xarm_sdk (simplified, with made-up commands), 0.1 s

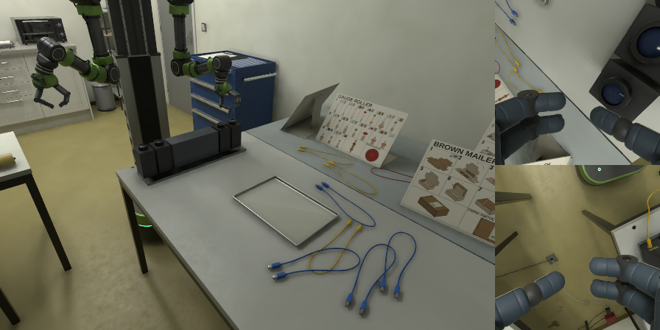R 291 -438 1032, 10 12 -99, 19 97 14, 22, tips 0 -20 130, 12 19 131, -12 18 131. L 441 342 950, 54 27 -80, -66 -46 -60, 22, tips 0 20 130, 12 -19 131, -12 -19 131. Base. Camera 1729 -345 1479, -73 45 -51, 50 86 3
right.set_servo_cartesian([291.4, -438.0, 1031.7, 172.0, 4.0, 168.4])
right.set_gripper_position(146)
right.move_thumb(0.0, -20.1, 129.7)
right.move_index(11.5, 18.9, 130.6)
right.move_middle(-11.5, 18.5, 130.5)
left.set_servo_cartesian([441.3, 342.2, 949.9, -143.2, -3.7, -58.0])
left.set_gripper_position(146)
left.move_thumb(0.0, 20.0, 129.6)
left.move_index(11.5, -18.8, 130.6)
left.move_middle(-11.5, -18.7, 130.8)
base.move(0.0, 0.0, 0.0)

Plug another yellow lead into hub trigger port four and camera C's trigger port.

right.set_servo_cartesian([291.3, -438.1, 1031.7, 172.0, 4.0, 168.4])
right.set_gripper_position(144)
right.move_thumb(0.0, -20.2, 129.6)
right.move_index(11.5, 19.0, 130.5)
right.move_middle(-11.5, 18.2, 130.4)
left.set_servo_cartesian([421.5, 398.6, 949.7, -147.2, -9.6, -34.5])
left.set_gripper_position(148)
left.move_thumb(0.0, 20.4, 129.7)
left.move_index(11.5, -18.5, 130.6)
left.move_middle(-11.5, -18.8, 130.7)
